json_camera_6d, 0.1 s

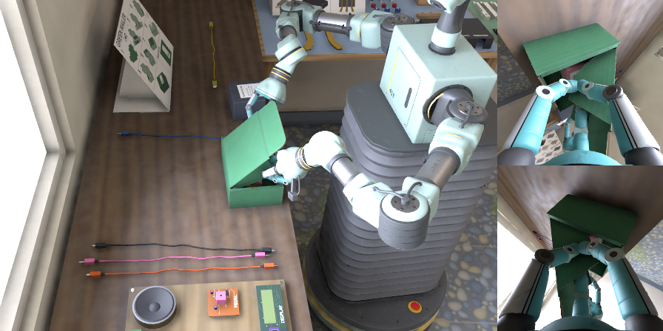R 19 -121 1545, -45 88 13, 88 47 -10, 3, tips 0 -8 146, 8 1 146, -10 9 147. L 52 24 1400, -57 27 78, -75 23 -62, 1, tips 0 2 145, 4 -7 146, -14 -6 147. Base. Camera 1892, 3 -72 -69
{"right": {"position": [0.019, -0.121, 1.545], "rotation": [0.150, -0.069, 0.986, 0.879, 0.465, -0.101], "gripper": 0.003, "thumb": [0.000, -0.008, 0.146], "index": [0.008, 0.001, 0.146], "middle": [-0.010, 0.009, 0.147]}, "left": {"position": [0.052, 0.024, 1.400], "rotation": [0.345, 0.936, -0.067, -0.746, 0.230, -0.625], "gripper": 0.001, "thumb": [0.000, 0.002, 0.145], "index": [0.004, -0.007, 0.146], "middle": [-0.014, -0.006, 0.147]}, "base": [0.000, 0.000, 0.000]}

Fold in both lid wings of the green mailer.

{"right": {"position": [0.018, -0.120, 1.546], "rotation": [0.148, -0.068, 0.987, 0.881, 0.462, -0.101], "gripper": 0.008, "thumb": [0.000, -0.011, 0.146], "index": [0.011, 0.003, 0.146], "middle": [-0.012, 0.010, 0.147]}, "left": {"position": [0.052, 0.025, 1.401], "rotation": [0.343, 0.937, -0.065, -0.749, 0.230, -0.622], "gripper": 0.000, "thumb": [0.000, -0.002, 0.143], "index": [-0.002, 0.001, 0.141], "middle": [-0.003, -0.002, 0.141]}, "base": [0.000, 0.000, 0.000]}
